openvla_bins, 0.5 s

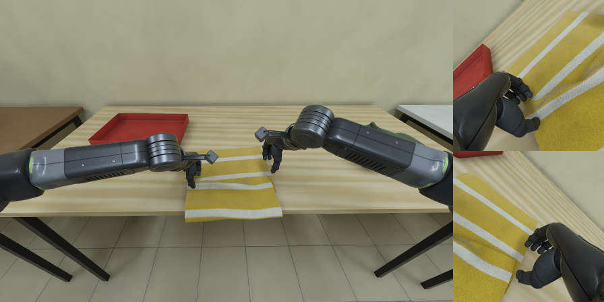R 142 39 565, -5 79 62, -14 -62 77, 47, tips 15 16 125, 21 78 126, 4 79 126, -13 79 122, -27 81 109. L -105 92 578, 5 78 62, -8 62 -78, 40, tips 15 -19 124, 21 -74 125, 4 -75 125, -13 -75 122, -28 -77 110. Base. Head 0 29. Camera 470, 0 -78 -62

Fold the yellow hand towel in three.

128 128 128 128 128 128 126 128 128 128 128 128 128 128 128 128 128 128 128 128 128 128 128 120 122 128 128 128 117 128 130 128 128 127 128 128 128 128 128 128 128 128 127 128 128 128 128 128 128
